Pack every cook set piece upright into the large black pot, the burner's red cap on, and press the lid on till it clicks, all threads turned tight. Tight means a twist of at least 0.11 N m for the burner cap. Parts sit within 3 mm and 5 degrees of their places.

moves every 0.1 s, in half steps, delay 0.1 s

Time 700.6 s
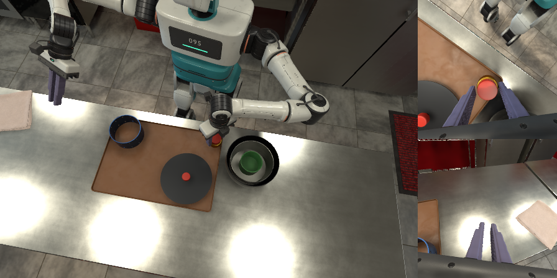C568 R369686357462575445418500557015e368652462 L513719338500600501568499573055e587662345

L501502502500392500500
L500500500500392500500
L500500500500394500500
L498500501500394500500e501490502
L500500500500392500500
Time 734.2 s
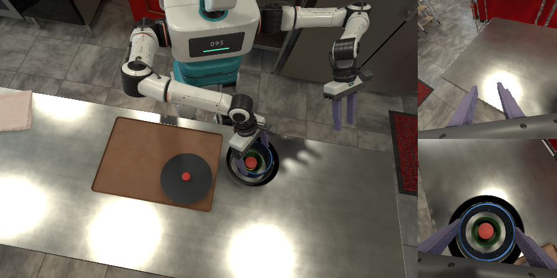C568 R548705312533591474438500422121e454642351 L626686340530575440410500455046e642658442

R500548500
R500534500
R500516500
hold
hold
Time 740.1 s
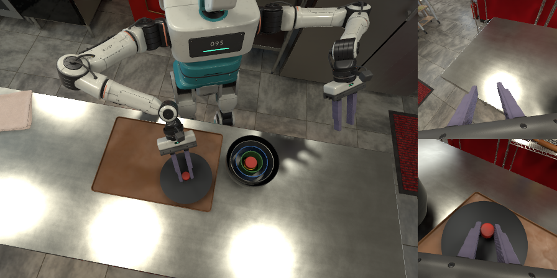C568 R486715298521571432404500470031e403645364 L626686340530575440410500455046e642658442

R537406508503486501500
R559416513503480501500
R583440518504470502500
R602466523503462501500e548476483
R611490527500460500500
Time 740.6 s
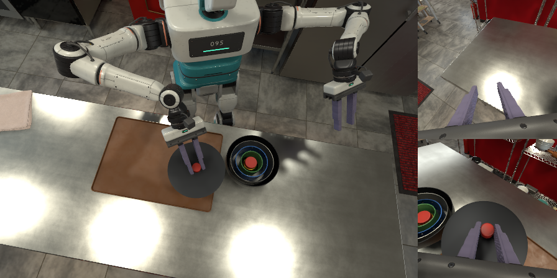C568 R502694301532573440412499452031e411636364 L626686340530575440411500455046e642658442

R610502528499460498500
R603508524498462497500
R592508522497466495500e542510477
R566506517495474496500
R541502510496484498500
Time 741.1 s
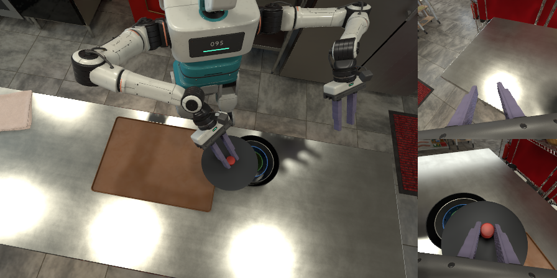C568 R528695307551572453432500426031e422637357 L626686340530575440411500455046e642658442

R520500507498492497500
R505502501
hold
hold
hold
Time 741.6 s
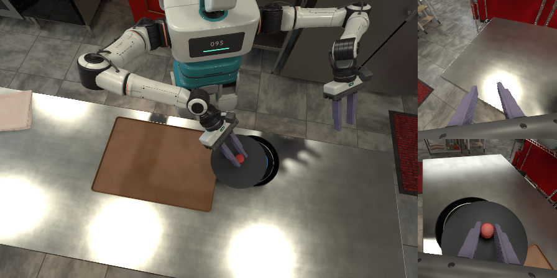C568 R534695309556571456438499421031e424639356 L626686340530575440410500455046e642659442

hold
R518500503
R540500509
R559502513501500502500
R567506514
R547518512
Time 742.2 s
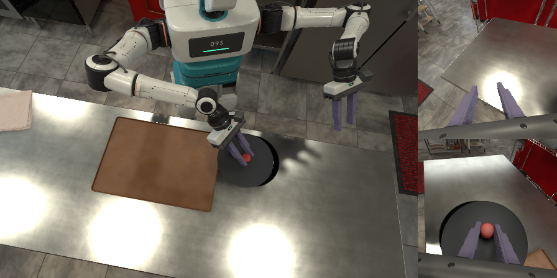C568 R544696311555571456438499421031e436638353 L626686340530575440411500455046e642659442

R520526507e523502496
R505516501
R500504500
hold
hold
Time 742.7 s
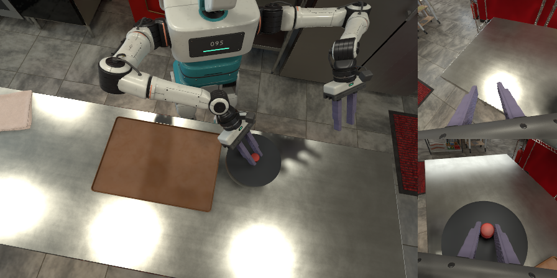C568 R549700312555571456438499421031e439638353 L626686340530575440410500455046e642658442

hold
R500502500
R499504498
R500508500
R500510500
R500510500
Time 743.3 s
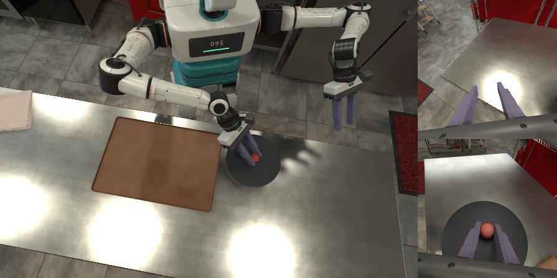C568 R549702312555571456438500421031e439639352 L626686340530575440410500455046e642658442

R498510501
R498514501
R498518501
R498524501
R497528502502500503500
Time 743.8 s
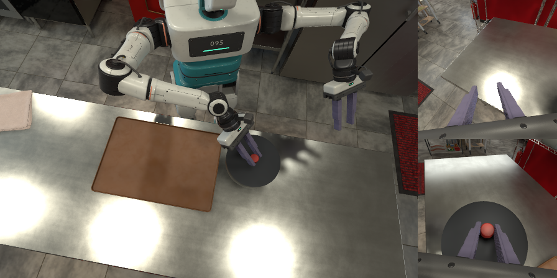C568 R549702312556570455438499421031e438640352 L626686340530574440410500455046e642658442

R497534502
R497538502
R497542502
R495546503
R501502497500500500500
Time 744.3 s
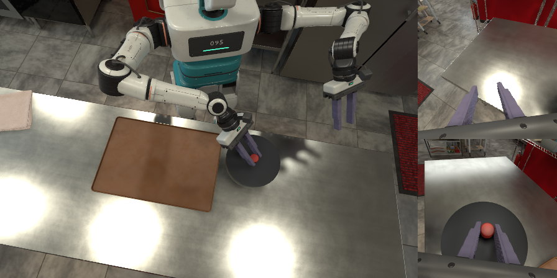C568 R549702312557568454438499421031e438640352 L626686340530574440410500455046e642658442

hold
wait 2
L500500500
hold
hold
R500498500
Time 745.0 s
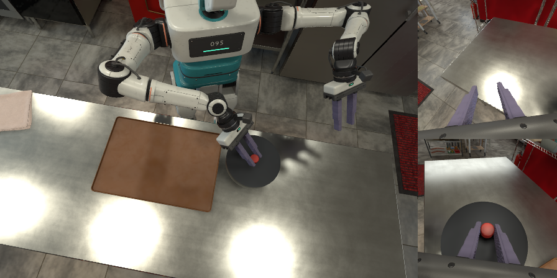C568 R549702311557568454438499421031e437641352 L626686340530575440410500455046e642658442

R500496500
R500494500
hold
R500492500
R500492500500500500500
hold
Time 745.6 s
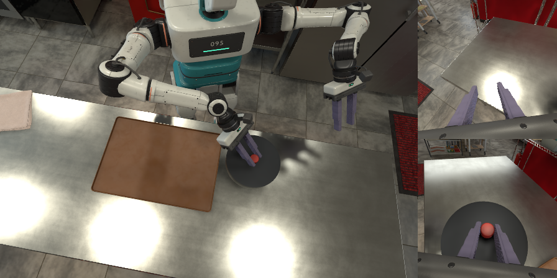C568 R549702311556569455438499421031e438640352 L626686339530575440410500455046e642658442

hold
hold
hold
R500498500500500500500
hold
hold
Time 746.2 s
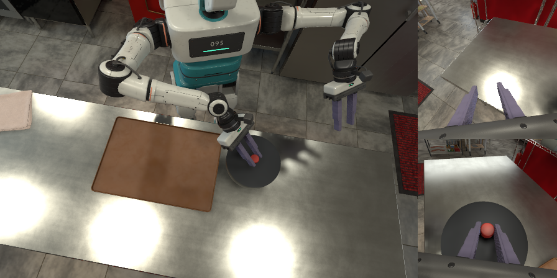C568 R549702311556569455438499421031e438640352 L626686339530575440410500455046e642658442

hold
R499498503500500500521
hold
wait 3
R497504502500500500500
R497502499
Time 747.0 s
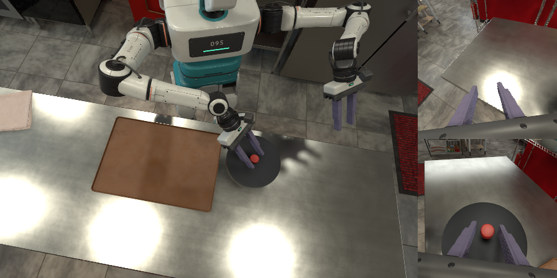C568 R549701311556569455438499421052e438640352 L626686340530575440410500455046e642658442

R498484501
R498462501500500500512
R490440506
R482424513500500500512
R478420518
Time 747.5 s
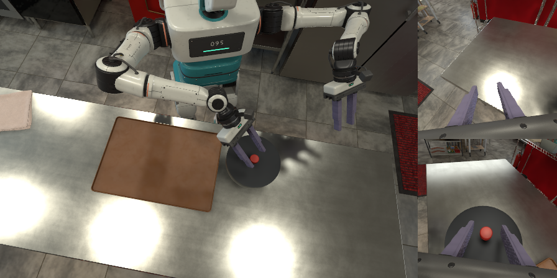C568 R547691312557569454438499421073e434635355 L626686340530575440410500455046e642658442

R478424518500500500504e477466523
R483440515
R488460512
R493480504
hold
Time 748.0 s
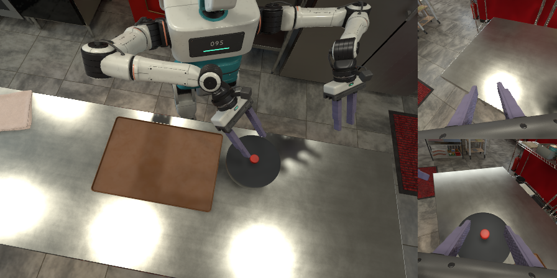C568 R543675316557569454438499421080e430630359 L626686340530575440410500455046e642658442

hold
hold
hold
hold
hold
